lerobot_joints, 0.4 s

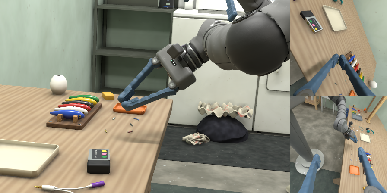R joints 21 50 4 122 -110 118 -105, 396 -222 308, 2 79 -62, 91 24 34, 124. L joints 59 24 -91 110 46 -116 4, 579 73 91, 77 16 -61, 58 -56 59, 2. Camera 439 1130 362, 9 -97 -23, -99 -10 6
{"right_j1.pos": 21.4, "right_j2.pos": 49.8, "right_j3.pos": 3.6, "right_j4.pos": 122.4, "right_j5.pos": -110.2, "right_j6.pos": 117.8, "right_j7.pos": -104.7, "right_grip.pos": 100, "left_j1.pos": 59.1, "left_j2.pos": 24.2, "left_j3.pos": -90.6, "left_j4.pos": 109.5, "left_j5.pos": 45.8, "left_j6.pos": -115.8, "left_j7.pos": 4.0, "left_grip.pos": 2}

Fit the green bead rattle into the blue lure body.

{"right_j1.pos": 21.3, "right_j2.pos": 49.8, "right_j3.pos": 3.7, "right_j4.pos": 122.4, "right_j5.pos": -110.2, "right_j6.pos": 117.8, "right_j7.pos": -104.8, "right_grip.pos": 100, "left_j1.pos": 64.8, "left_j2.pos": 20.0, "left_j3.pos": -98.4, "left_j4.pos": 103.6, "left_j5.pos": 37.7, "left_j6.pos": -113.7, "left_j7.pos": -7.2, "left_grip.pos": 0}
